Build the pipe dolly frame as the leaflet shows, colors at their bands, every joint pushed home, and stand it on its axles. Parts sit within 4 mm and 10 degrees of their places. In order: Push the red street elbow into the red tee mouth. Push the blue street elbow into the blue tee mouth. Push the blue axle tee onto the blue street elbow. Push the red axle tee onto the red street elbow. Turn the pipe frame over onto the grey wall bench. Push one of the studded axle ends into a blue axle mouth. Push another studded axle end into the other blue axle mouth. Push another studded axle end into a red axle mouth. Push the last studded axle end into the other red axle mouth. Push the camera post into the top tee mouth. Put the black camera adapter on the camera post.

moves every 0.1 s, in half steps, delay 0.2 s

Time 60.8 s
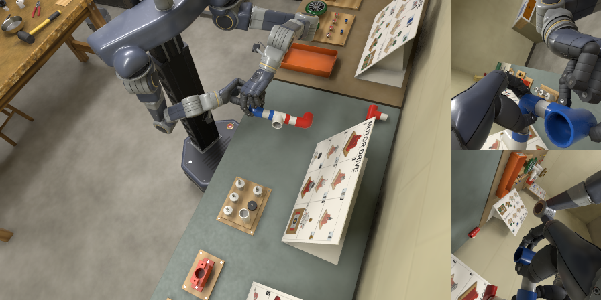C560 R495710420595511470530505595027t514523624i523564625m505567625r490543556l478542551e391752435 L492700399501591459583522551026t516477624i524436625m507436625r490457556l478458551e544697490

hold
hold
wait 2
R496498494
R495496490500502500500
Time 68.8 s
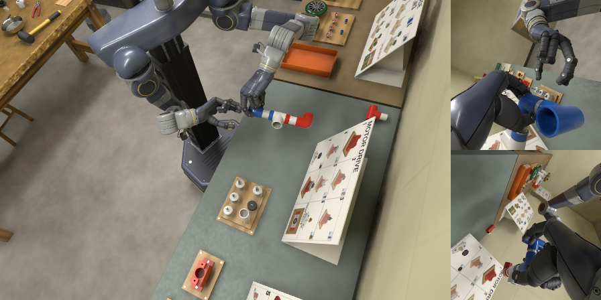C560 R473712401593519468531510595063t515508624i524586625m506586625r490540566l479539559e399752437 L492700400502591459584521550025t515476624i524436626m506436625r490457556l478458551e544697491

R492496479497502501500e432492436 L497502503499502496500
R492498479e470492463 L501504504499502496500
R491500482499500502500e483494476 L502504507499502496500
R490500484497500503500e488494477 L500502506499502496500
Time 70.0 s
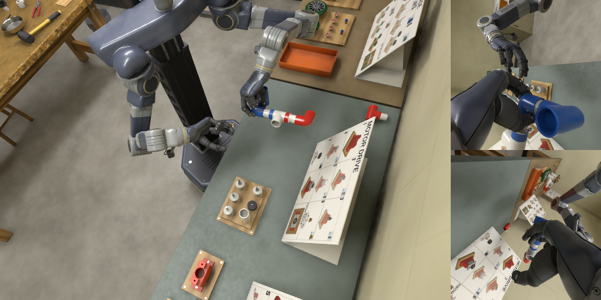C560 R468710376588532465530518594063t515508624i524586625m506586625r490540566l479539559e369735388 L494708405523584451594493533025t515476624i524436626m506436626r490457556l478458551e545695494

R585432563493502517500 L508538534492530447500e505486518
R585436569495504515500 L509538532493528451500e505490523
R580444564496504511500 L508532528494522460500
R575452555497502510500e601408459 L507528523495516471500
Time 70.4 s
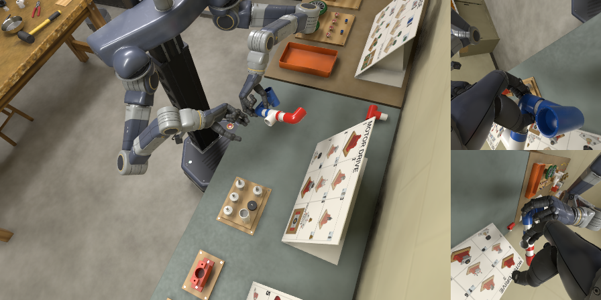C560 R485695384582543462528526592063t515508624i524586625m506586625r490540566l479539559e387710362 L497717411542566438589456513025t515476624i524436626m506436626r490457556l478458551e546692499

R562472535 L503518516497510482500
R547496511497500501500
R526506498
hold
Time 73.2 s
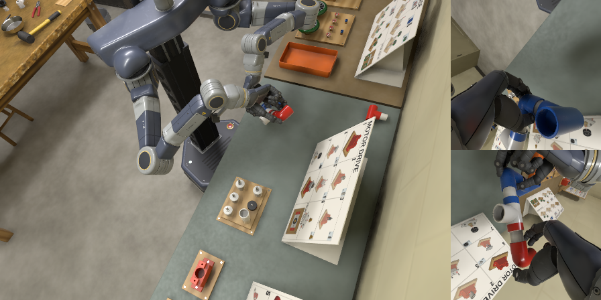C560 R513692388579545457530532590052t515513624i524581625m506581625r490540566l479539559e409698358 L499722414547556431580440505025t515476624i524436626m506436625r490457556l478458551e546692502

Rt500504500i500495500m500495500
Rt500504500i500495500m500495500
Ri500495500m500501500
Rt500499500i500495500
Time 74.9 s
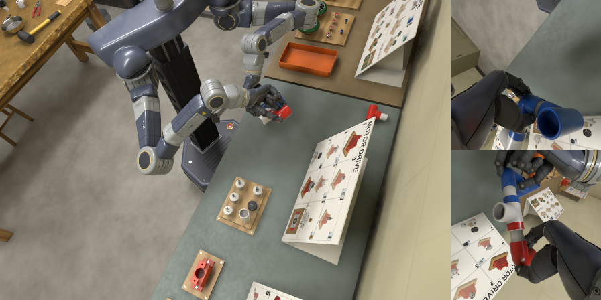C560 R513692388579545458530533590033t514522624i523566625m507574625r490540559l479540553e409698358 L499722415546556431580440505025t514476624i524436626m506436625r490457556l478458551e546692502

Rt505531490r500501499l500501499 Lt500502500i500498500m500498500
Lt499502500i500497500m500497500
Lt499503500i500497500m500496500
Rr499501499l500501499 Lt500508500i500489500m500489500r500502503l500502503
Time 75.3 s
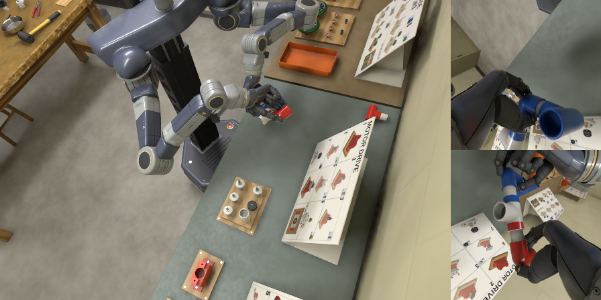C560 R513692388579545458530533590033t514522624i523566625m507574625r490541557l478541552e409698358 L499722414546556431580440505031t515479624i524432626m506433625r490457556l478458551e546692502

Lt500515500i500481499m500483500r500501503
Lt500520500i499476499m500478500r500502506l501502506
Lt500520500i499482500m500478500r500501504l501500504
Li499490500l500500502
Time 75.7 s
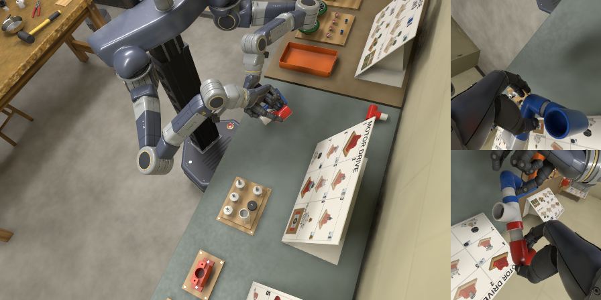C560 R513692388579545457530533590033t515522624i523567625m507574625r490542556l478542551e409698358 L499722414546556431580440505066t514494625i524412625m507415626r490459560l478460554e546692502

Lt501505499i500495500r500500502l500500502
Li500497500r500500502
Lr500500502
Lr500500502l500500501
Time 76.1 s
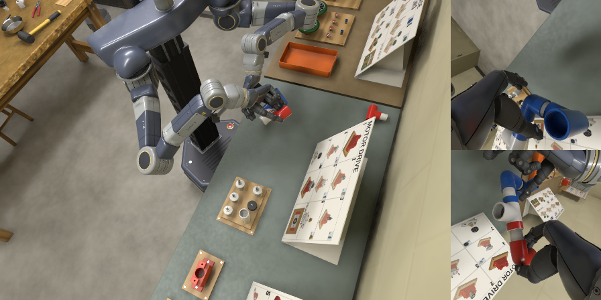C560 R513692388579545457530533590033t515522624i523567625m507574625r490542556l478542551e409698358 L499722414546556431580440505091t515506624i523401625m507400626r490459564l478460558e546692502

hold
Ll501500501
hold
Lr500501501
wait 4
R492494499492502498500 L491490514
R483490494483504494500 L483478528
R474488490470508488500e475488494 L508464521495488503500
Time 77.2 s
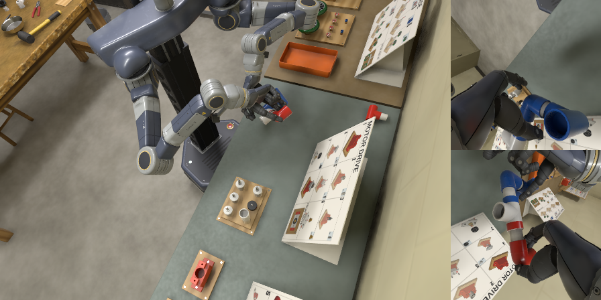C560 R513692387579544457530533589033t515522624i523567625m507574625r490542556l478542551e409698358 L499721415546556431580440505091t515506624i523400626m507400626r490460566l479460559e546691502

R471486486457510484500e469486492 L547454503489472507500
R471488486449512482500e472492495 L578450481484456512500
R473490485443514480500 L593450460481444515500
R472488483442514479500 L594450450479440519500
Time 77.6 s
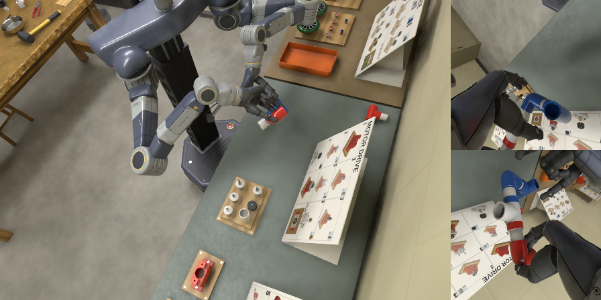C560 R508689384579522443540553575033t515522624i523567625m507574625r490542556l478542551e403696356 L505713417554554436580444520091t515506624i523400626m507400626r490460566l479460559e546690508

R473488481442514479500 L587450452477442520500
R473486481444514478500 L582450459474442521500e502498486
R472486483448512479500t502530490i499486495r500501500 L579450464474444523500
R473486485459510485500 L577454470473444525500
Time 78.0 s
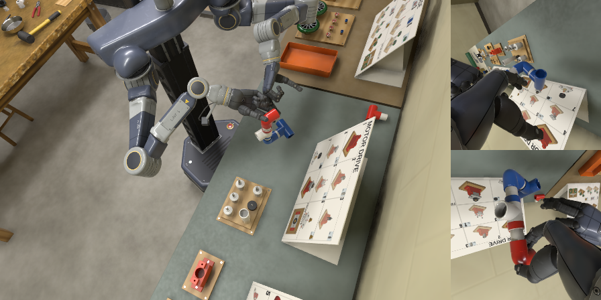C560 R502685380572482434556571542033t516523624i523567625m507574625r490542556l478542551e397699357 L526702408570555455569462562091t515506624i523400626m507400626r490460566l479460559e546690505

R476486488471508491500 L573458475473444525500
R487490494485504495500 L572462479472446527500
L569464482472448527500
R497496501499500497500 L567468488472446527500e500500475
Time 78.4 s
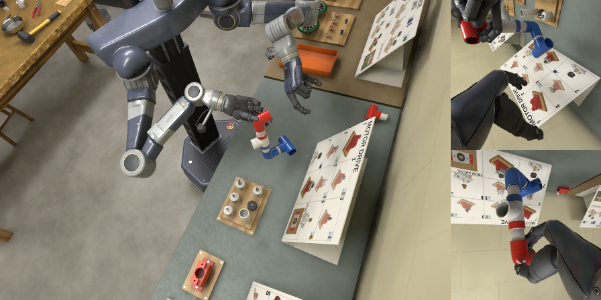C560 R497682376565457437566573518032t516523624i523566625m507574625r490543556l478542551e392702358 L543693402574563475540489591091t515506624i523400626m507400626r490460566l479460559e546690499

L565472494470446528500e499500479
R497498501 L564476497470448528500e498504480
Rt501530490i499487496m498485496 L563482499472448529500e498506480
L560488503472448529500
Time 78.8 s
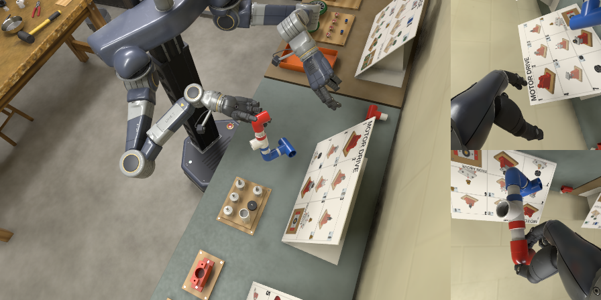C560 R497682376564455438567573517032t516523624i523566625m507574625r490543556l478542551e392703358 L559687400565575489500515599091t515506624i523400626m507400626r490460566l479460559e546691495

L559492506471448526500
L558498508471448526500
L555504511470448528500
L552510515471446526500
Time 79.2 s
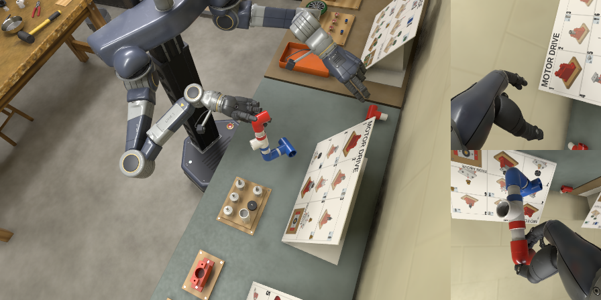C560 R497682376564456438566573517033t516523624i523567625m506574625r490543556l478542551e392703358 L572685401550586494457531585091t515506624i523400626m507400626r490460566l479460559e545692490

L551514517472446527500e495506482
Rt500530490 L550520520473446525500e495508484
L548526522474446523500e495508484
L543534524474444523500
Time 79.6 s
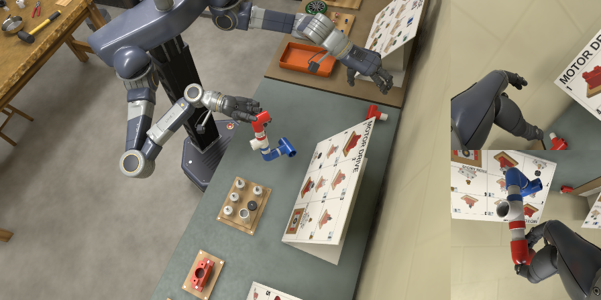C560 R497682376564456438566573517033t516523624i523567625m506574625r490543556l478542551e392703358 L584689404533594491421533552091t515506624i523400626m507400626r490460566l479460559e544695486

L540540527476442524500
L535548528476442522500
L533554529479440520500
L528560532482440517500
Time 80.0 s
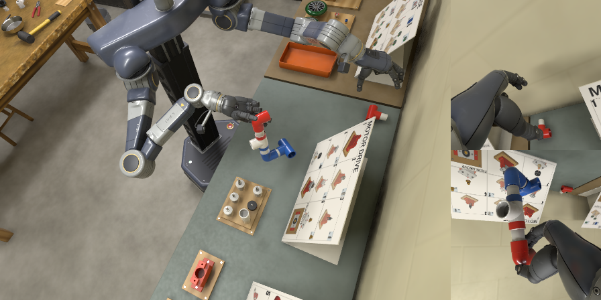C560 R497682376565456438566573517033t514523624i523567625m506574625r490543556l478542551e392703358 L593697409521597484403522507091t515506624i523400626m507400626r490460566l479460559e542699482

L524566535482438515500e490518486
L517574537485436514500e488518486
L514580540488436511500e487520481
L510588541493436508500
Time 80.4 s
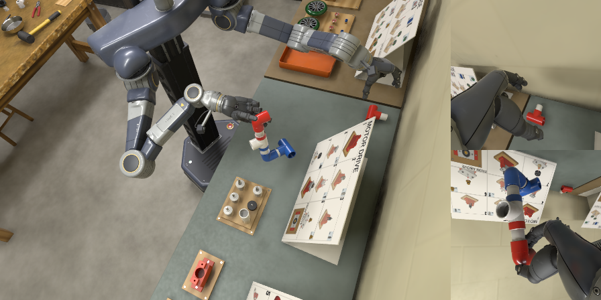C560 R497682376565456438566573517033t514523624i523567625m506574625r490543556l478542551e392703358 L599712416516596479409506459091t515506624i523400626m507400626r490460566l479460559e539703479

L506596542496434507500
L504596539499438504500
L505594537502446501500
L508576526503464499500
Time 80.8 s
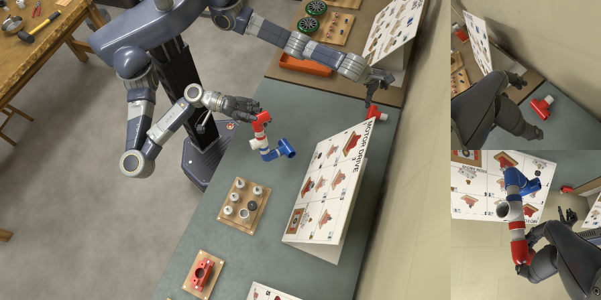C560 R497682376564456438566573517033t514523624i523567625m506574625r490543556l478542551e392703358 L602732425520596482440498420091t515506624i523400626m507400626r490460566l479460559e535709475

L510554509503484499500
R497498501498500499500 L506526502
L502506501
hold
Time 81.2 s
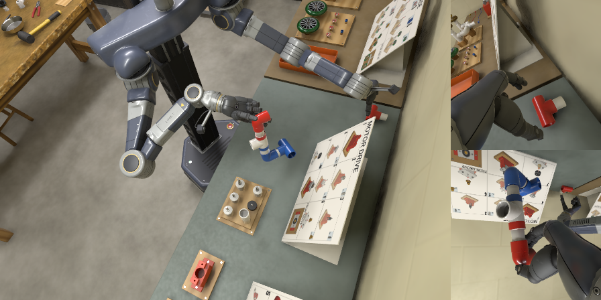C560 R497682376564456438566573517033t514523624i523567625m506574625r490543556l478542551e392703358 L604748429523597489459500409091t515506624i523400626m507400626r490460566l479460559e533710471

hold
R499498502
hold
hold
L497496503
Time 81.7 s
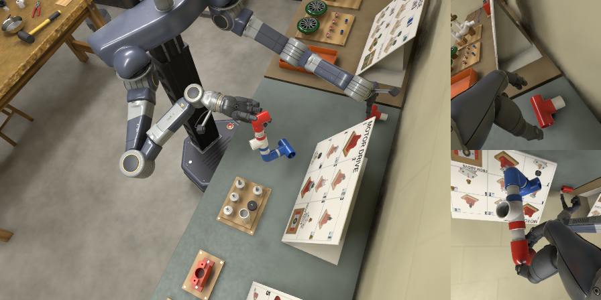C560 R497682376564455438567573517033t514523624i523567625m506574625r490543556l478542551e392703358 L604748429523597489459500409091t515506624i523400626m507400626r490460566l479460559e533710471

hold
hold
hold
L503516497
L509532492498498499500
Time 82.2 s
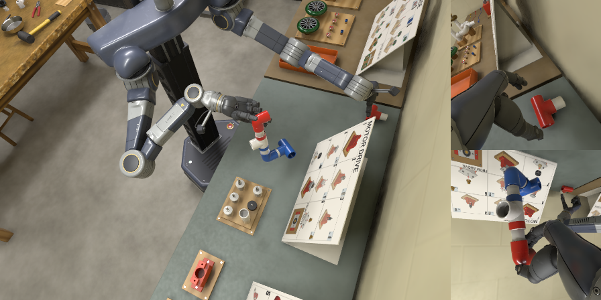C560 R497682376564455438567573517033t514523624i523567625m506574625r490543556l478542551e392703358 L604748429523597489459500409091t515506624i523400626m507400626r490460566l479460559e533710471

L511544491
L511548493
L508540496
L504524499
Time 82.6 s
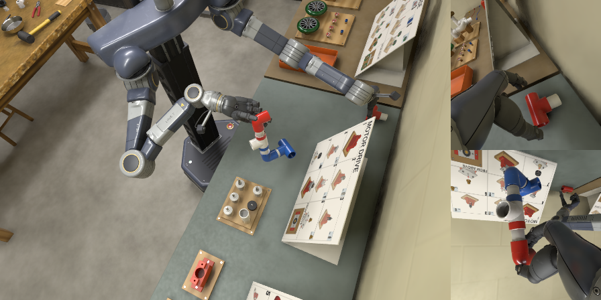C560 R497682376564455438567573517033t514523624i523567625m506574625r490543556l478542551e392703358 L607756427523597489460499408091t515506624i523400626m507400626r490460566l479460559e532708467

L501510503
Ri500487497m499483495
L497498501
hold
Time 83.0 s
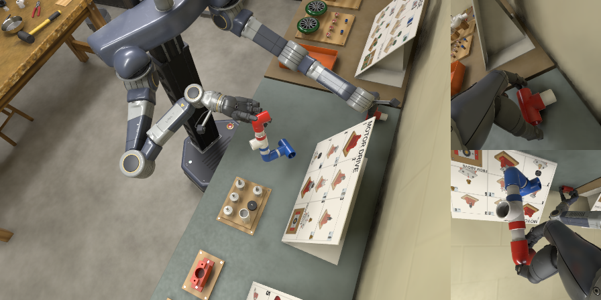C560 R497682376564455438567573517033t514523624i523567625m506574625r490543556l478542551e392703358 L608761427524597488460499409091t515506624i523400626m507400626r490460566l479460559e531708465

hold
hold
hold
L496498505
hold
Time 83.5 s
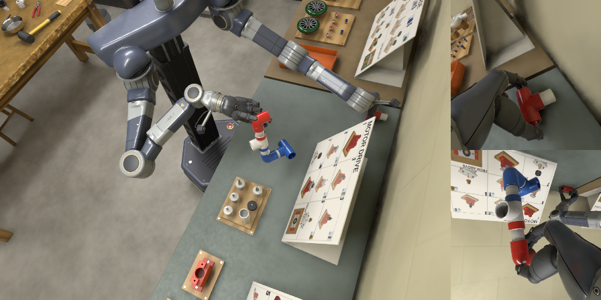C560 R497682376564455438567573517033t514523624i524567625m507574625r490543556l478542551e392703358 L608761426524596488460499409091t515506624i523400626m507400626r490460566l479460559e531707465

hold
hold
Lt500494501i500504500m500504500
hold
Lt500495500i500504500m500504500
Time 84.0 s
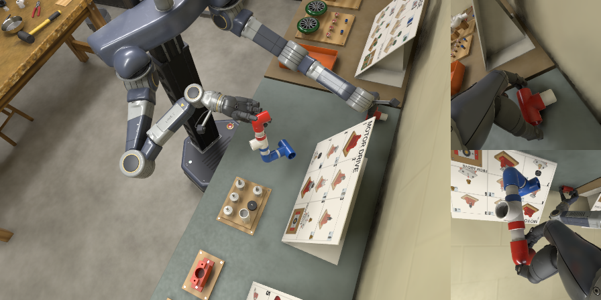C560 R497682376564455438567573517033t514523624i524567625m507574625r490543556l478542551e392703358 L608761427524596488460499409089t515505624i523402626m507401626r490460566l479460559e531708465

Lt500497500i500504500m500504500
Lt500497500i500504500m500504500
Lt500496500i500504500m500504500
Li500504500m500505500
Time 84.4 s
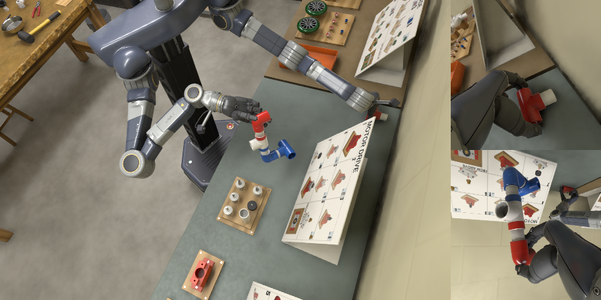C560 R497682376564455438567573517033t514523624i524567625m507574625r490543556l478542551e392703358 L608761427524596488460499409077t515499625i523407626m506407626r490460566l479460559e531708465

Lt500497500i500504500m500505500
Lt500497500i500504500m500505500
Lt500497500i500504500m500505500
Lt500497500i500504500m500505500
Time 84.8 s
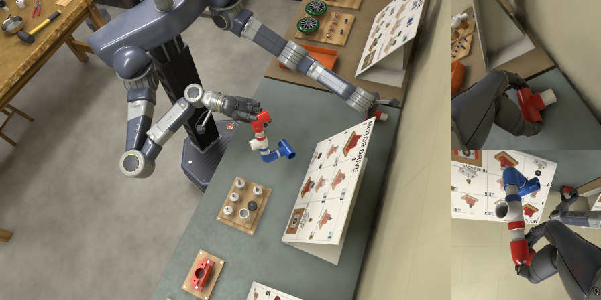C560 R497682376564455438567573517033t514523624i524567625m507574625r490543556l478542551e392703358 L608761427524596488460499409068t515495625i523412626m506413626r490460566l479460559e531708465

Lt500497500i500504500m500505500
Lt500497500i500504500m500505500
Lt500501500i500499500m500506500
Lt499500500i500499500m500501500
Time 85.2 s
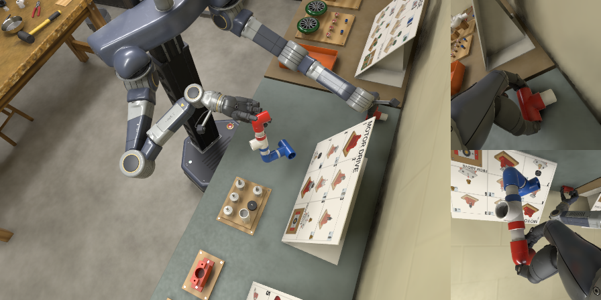C560 R497682376564455438567573517033t514523624i524567625m507574625r490543556l478542551e392703358 L608761427524596488460499409060t515493625i523416626m506418626r490460566l479460559e531708465

Lt500487499i500505499m500506498r500499498l500500499
Lt501473497i500513499m500511497r500500497l500500497
Lt502466494i499516498m499517495r500500497
Lt502472495i499515498m499518495r500500497l501500497
